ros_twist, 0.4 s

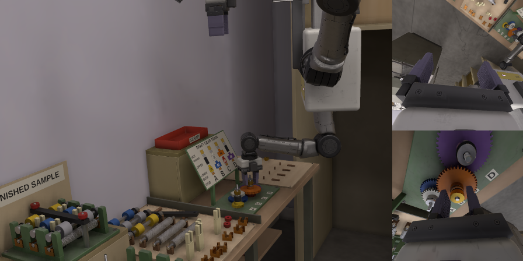R 306 -157 76, 0 0 -100, -89 -45 0, 36. L 327 462 729, 0 0 -100, 0 -100 0, 94. Base. Camera 173 1678 756, 18 -95 -23, -98 -17 -7

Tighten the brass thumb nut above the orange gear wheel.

right_twist: {linear: {x: 0.000, y: 0.001, z: 0.000}, angular: {x: -0.01, y: 0.00, z: 2.02}}
right_gripper: {position: 0.036}
left_twist: {linear: {x: 0.000, y: 0.000, z: 0.000}, angular: {x: 0.00, y: 0.00, z: 0.00}}
left_gripper: {position: 0.094}
cmd_vel: {linear: {x: 0.000, y: 0.000}, angular: {z: 0.000}}
